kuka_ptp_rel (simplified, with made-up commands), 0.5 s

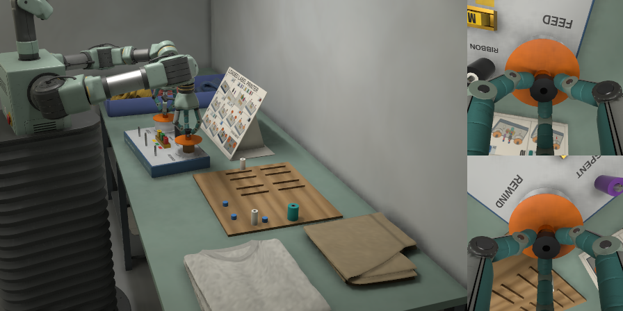R joints 102 20 -109 88 -105 91 -151, 535 -85 145, 0 0 -100, 99 15 0, 26, tips 0 -19 146, 19 11 146, -19 11 145. L joints 83 30 -77 79 -142 129 128, 562 191 143, -8 3 -100, -57 82 7, 25, tips 0 19 146, 19 -11 146, -18 -10 146. Torso joints 371. Base. Camera -271 -1832 866, 46 80 -40, 87 -50 0

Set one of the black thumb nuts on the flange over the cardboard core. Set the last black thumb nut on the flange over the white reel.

R: PTP_REL {A1 -0.20, A2 -0.22, A3 -0.03, A4 -0.26, A5 -0.05, A6 -0.12, A7 0.03}
R: GRIP(11.2)
R: SET_index({index_x -0.6, index_y 1.1, index_z -0.1})
R: SET_middle({middle_x 0.0, middle_y -0.6, middle_z 0.1})
L: PTP_REL {A1 -0.21, A2 0.06, A3 0.01, A4 -0.09, A5 -0.01, A6 -0.24, A7 -0.03}
L: GRIP(10.5)
